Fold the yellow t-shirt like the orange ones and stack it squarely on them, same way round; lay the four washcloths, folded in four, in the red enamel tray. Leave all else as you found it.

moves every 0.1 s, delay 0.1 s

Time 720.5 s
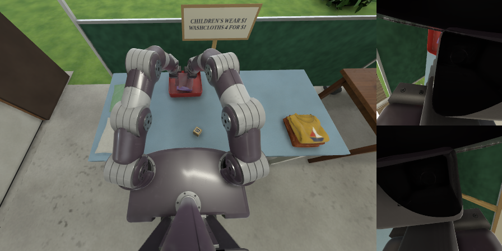C566 R503665416486581557497442582009e527578329 L479663416500581558503558419007e468574328

hold
hold
hold
B501500500
B509500500
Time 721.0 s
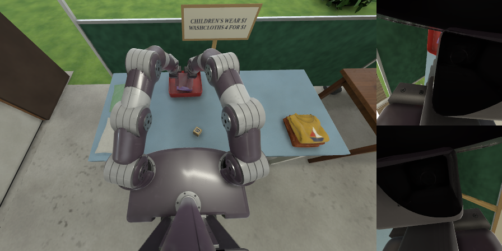C566 R503665416486581557497442582009e527578329 L479663416500581558503558419007e468574328

B522500500
B536500499
R500503503499500500500 L500503503 B545499499
R500502502 B549499499
B546499500
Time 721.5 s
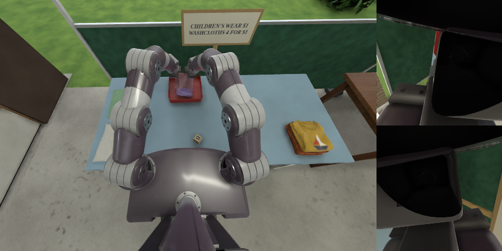C566 R503665416486581556497443582009e527578326 L479663416500581558503558419007e468574325

B539500500
B526500500
B512500499
hold
hold
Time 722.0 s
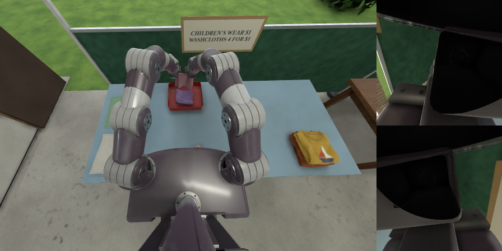C566 R503665415486581556497443582009e527578327 L479663415500582558503558418007e468574327

hold
hold
hold
hold
hold
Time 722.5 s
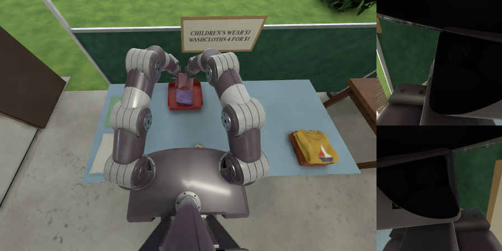C566 R503665416486581556497443582009e527578328 L479663416500582558503558419007e468574328

hold
hold
hold
hold
hold
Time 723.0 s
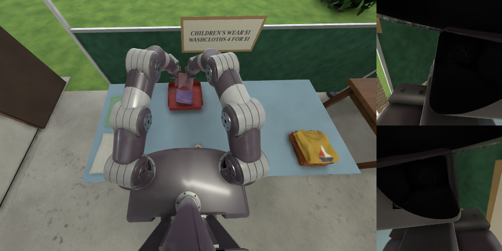C566 R503665416486581556497443582009e527578329 L479663416500581558503558419007e468574328

hold
hold
R500501500 L500501500
R500505506502500500500 L500507506502500500500
R499511513504500500500 L499514513504500500500
